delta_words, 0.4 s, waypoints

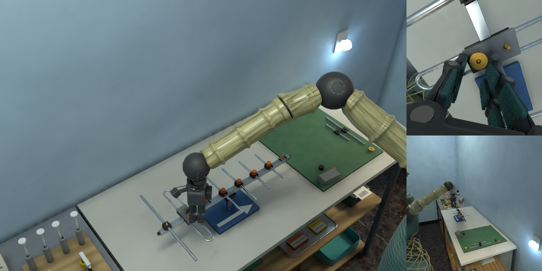R -26 1281 1033, 0 100 1, 8 0 100, 31. Base. Camera 2231, 0 67 75, 100 0 0

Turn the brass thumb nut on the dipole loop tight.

R away 2 ccw 4 close 19 B500500500
